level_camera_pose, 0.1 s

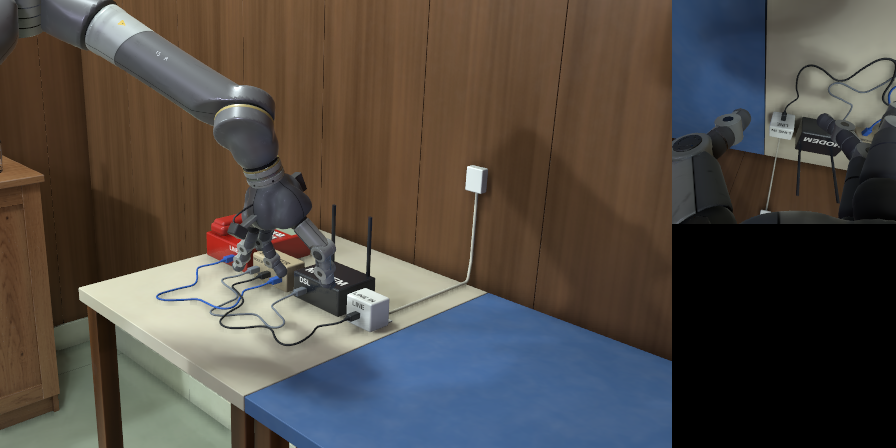R -45 484 1207, 31 94 17, -73 12 67, 85, tips 0 -55 176, 30 123 159, 0 53 178, -30 125 157. Base. Camera 1409, 1 31 95, 100 -3 0
R489621552531594517427512567085t500500500i500500500m500500500r500500500 B500500500

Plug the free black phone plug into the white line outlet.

done
